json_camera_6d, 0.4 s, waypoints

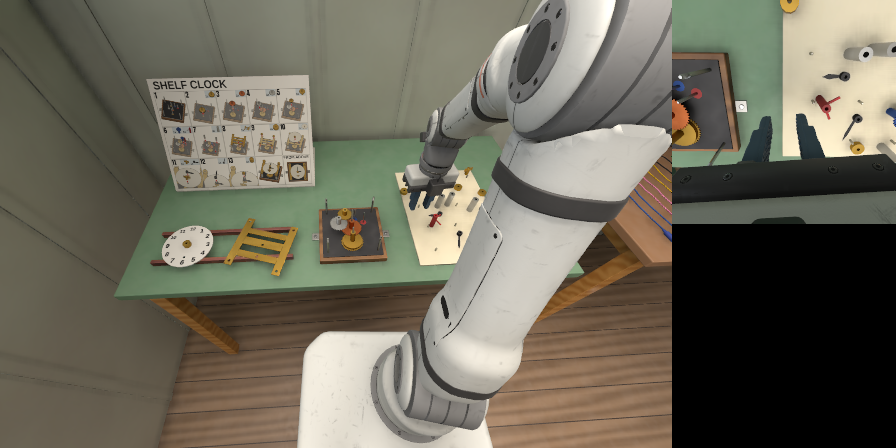R 218 -52 700, -1 60 80, 99 -12 9, 27. Camera 625, 0 -60 -80
{"arm": {"position": [0.218, -0.052, 0.700], "rotation": [-0.148, -0.793, 0.591, 0.989, -0.116, 0.093], "gripper": 0.027}}

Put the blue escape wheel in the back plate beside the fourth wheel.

{"arm": {"position": [0.379, -0.039, 0.700], "rotation": [-0.149, -0.791, 0.593, 0.989, -0.121, 0.088], "gripper": 0.027}}
